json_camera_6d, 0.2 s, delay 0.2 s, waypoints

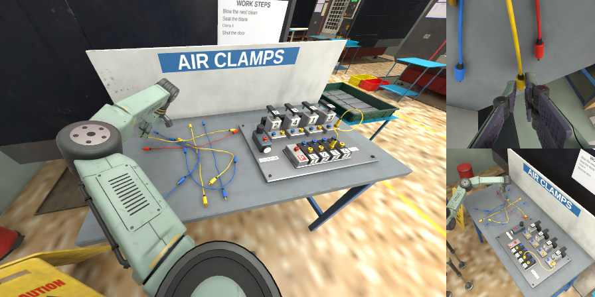R -369 -69 695, -62 64 46, -14 48 -87, 13. Base. Head -4 44. Camera 493, 0 -72 -69
{"arm": {"position": [-0.369, -0.069, 0.695], "rotation": [0.773, 0.600, 0.205, -0.141, 0.479, -0.866], "gripper": 0.013}, "base": [0.000, 0.000, 0.000], "head": [-0.069, 0.766]}

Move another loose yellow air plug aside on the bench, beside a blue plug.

{"arm": {"position": [-0.325, -0.132, 0.649], "rotation": [0.775, 0.600, 0.201, -0.142, 0.474, -0.869], "gripper": 0.000}, "base": [0.000, 0.000, 0.000], "head": [-0.069, 0.766]}
